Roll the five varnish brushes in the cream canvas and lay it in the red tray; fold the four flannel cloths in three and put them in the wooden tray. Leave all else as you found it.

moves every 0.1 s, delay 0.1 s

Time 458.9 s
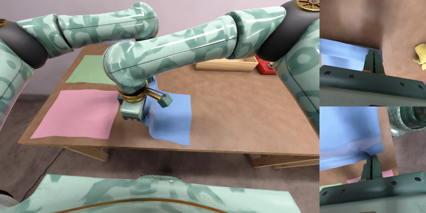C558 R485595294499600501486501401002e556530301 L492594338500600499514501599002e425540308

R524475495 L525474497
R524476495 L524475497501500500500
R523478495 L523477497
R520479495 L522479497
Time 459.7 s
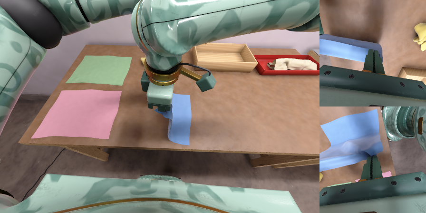C558 R503577292499600501484501401002e576517297 L510577335499600500515500599002e443527308

R515510497 L516509499
R517518496 L518517498
R520521495 L520521497
R522523495 L522523497
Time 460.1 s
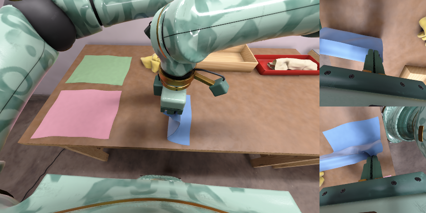C558 R510583290500600501484501401002e583521296 L517583334499600500515501599002e450531308

R524526495 L523525497
R524526494 L524526497
R524526494 L524526497
R523525495 L523524497
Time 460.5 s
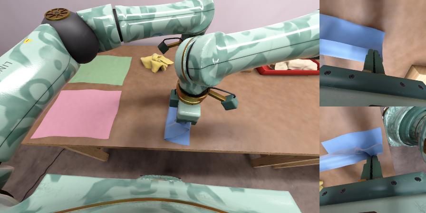C558 R519592289499600501484501401002e590527295 L526592333499600499515501599002e457536307

R522523495 L521522497
R519520495 L519520497
R515517495 L515516498
R509510496 L509509499
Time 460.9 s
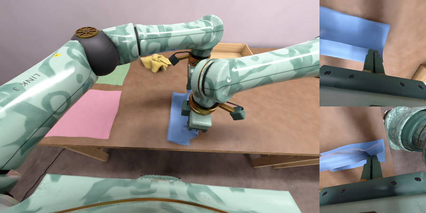C558 R528602288499600501484501401002e600536291 L535602332499600500515500599002e468543304

R503504498 L503503500
hold
hold
R504504498 L504503500500500500500
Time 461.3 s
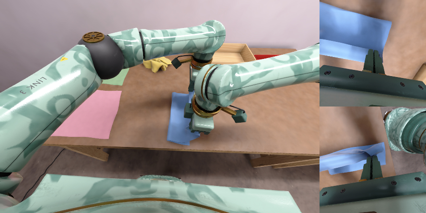C558 R529603288500600501484501401002e601536290 L536603331500600500515500599002e469544304

R507508497 L507507499
R504509497 L504508500
R497509499 L497508501
R489511500 L489510502
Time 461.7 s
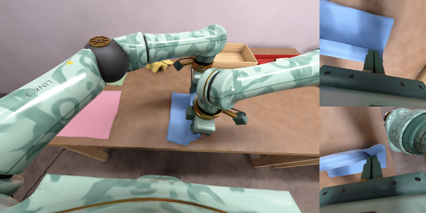C558 R530606287500600501484501401002e602539290 L537606331500600500515500599002e470546303

R484514501e485515509 L484513503
R481517502500500500500 L480515504
R479518502 L479517504
R478519502 L478518504
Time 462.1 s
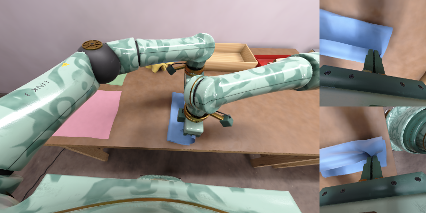C558 R523612289500600501484501401002e594545294 L530612332500600500515500599002e463550305

R478519502 L478518504
R480518501 L479517503
R481516501 L480515503
R484513501 L483513503
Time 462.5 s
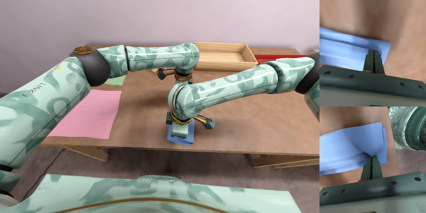C558 R516619290500600501484501401002e588549296 L523619333500600500515500599002e457553306

R488510500 L487510502
R492507500 L492506501
R495505499 L495503501
L498502501
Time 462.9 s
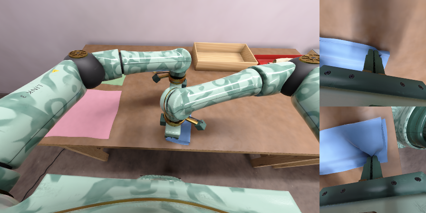C558 R512622290500600501484501401002e583552298 L518622334500600500515500599002e452556307

hold
hold
hold
R500504499 L499502500
R500506498499500500510 L499504501501500500510
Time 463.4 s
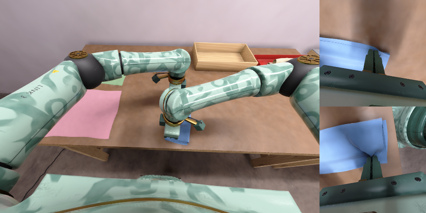C558 R511623290500600501484501401002e582553298 L518623334500600499515501599002e452556307

R499505496 L500504503
R499502495500500500511 L501502504500500500516
R499501494 L501500505
R499500494500500500511 L500500506500499500511
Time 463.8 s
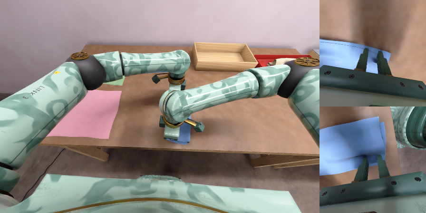C558 R511624289500600500484500401023e582554298 L518624336500600500515500599023e453557307

R499500494 L500501506
R499500495500500500504 L500500506500500500504
R498496496502500500500 L501497506498500501500
R497493497503500500500 L501494506497500501500
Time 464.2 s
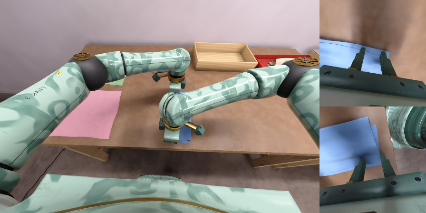C558 R511624287500600501484500401038e581554298 L519624338500600500515500599038e455557306

R496494497 L501495506498500500500
R495498497 L500498506499500500500
hold
hold
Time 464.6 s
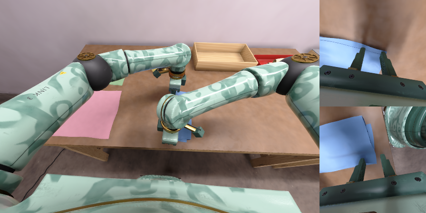C558 R509623286500600503485503401038e579553299 L519622341499600497515504599038e458557306

hold
L500499500
hold
hold
R500500501 L501500502
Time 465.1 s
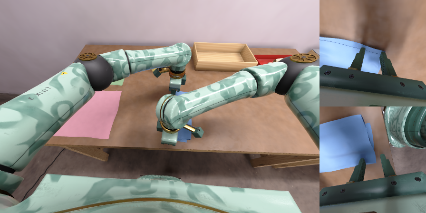C558 R509623286500600503484503401038e579553299 L519622341499600497515503599038e458556305

R501500503 L502500504
R501501504 L503500505
R501501504 L504501505
R500502503 L503502505
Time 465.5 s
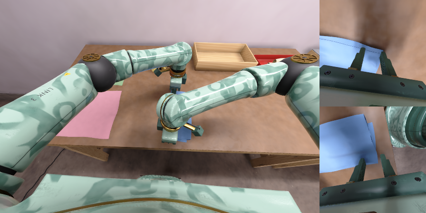C558 R509623287500600503484503401038e579553299 L520623343499600497515503599038e461557305

R500503502 L502504504
R500504501 L501505502
R500504500500500499494 L500505500500500500493
R500503500 L500503499
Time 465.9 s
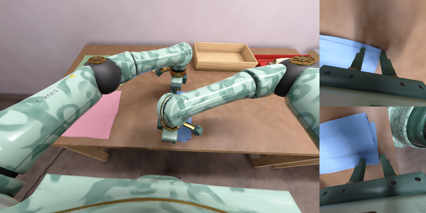C558 R509625288500600503484503401033e579554299 L521624345499600497515503599031e463558304

R500502501500500500493 L500503498500500500493
R501501501 L500503497
R501501501500500500493 L499503497500500500493
hold
